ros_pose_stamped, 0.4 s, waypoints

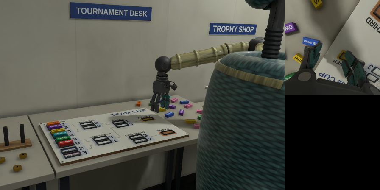R 693 -270 58, 0 1 -100, -8 100 1, 70. Base. Camera -266 729 545, 71 -64 -29, -66 -75 5
pose: {position: {x: 0.6930, y: -0.2704, z: 0.0576}, orientation: {x: -0.041, y: 0.999, z: 0.003, w: 0.001}}
gripper: {position: 0.0702}
base: {forward: 0.0000, left: 0.0000, turn_left: 0.000}

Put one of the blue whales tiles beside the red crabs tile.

pose: {position: {x: 0.6935, y: -0.3518, z: 0.0436}, orientation: {x: -0.060, y: 0.998, z: 0.001, w: 0.001}}
base: {forward: -0.0001, left: 0.0000, turn_left: 0.000}
